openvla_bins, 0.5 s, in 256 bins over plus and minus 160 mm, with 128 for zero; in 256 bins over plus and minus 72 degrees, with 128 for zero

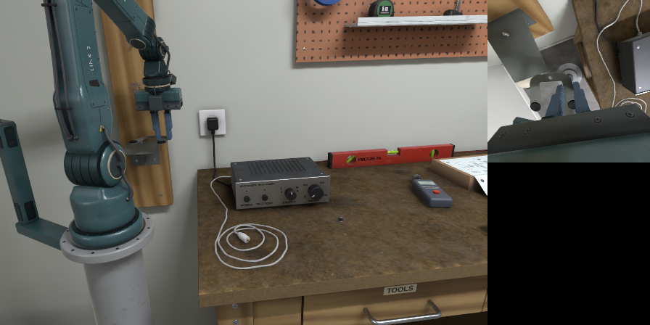R -214 -74 911, 3 92 40, 100 -4 1, 18. Camera 1271, -3 -94 -34

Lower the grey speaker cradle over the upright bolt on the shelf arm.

91 114 190 127 107 120 28
